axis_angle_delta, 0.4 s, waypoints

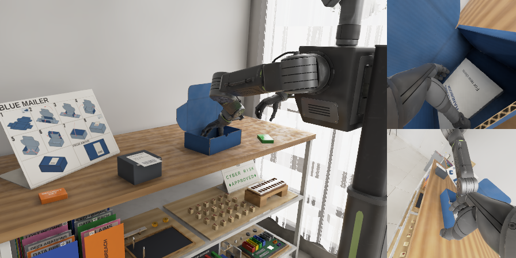R 452 -163 148, 9 23 -97, 38 89 24, 45, tips 12 11 104, 17 68 106, 3 69 105, -10 69 102, -23 71 92. L 618 -3 24, 0 15 -99, -99 -13 -2, 81, tips 12 20 98, 17 -97 100, 3 -97 101, -10 -95 100, -24 -89 85. Base. Camera -423 985 487, 74 -61 -27, -63 -77 2

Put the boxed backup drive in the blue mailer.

right position: 3.2 -4.8 -2.5; rotation: -0.71 0.31 -0.63 6.6; gripper: 5.8; thumb: 0.0 -0.6 0.0; index: 0.0 0.6 0.0; middle: 0.0 0.6 0.0; ring: 0.0 0.6 0.0; little: 0.0 0.6 -0.1
left position: -0.1 0.0 7.5; rotation: 0.48 0.87 0.13 0.1; thumb: 0.1 -0.5 0.3; index: 0.0 0.7 0.5; middle: 0.0 0.4 0.3; ring: 0.0 0.5 0.2; little: 0.1 0.0 0.0
base: 0.0 0.0 0.0
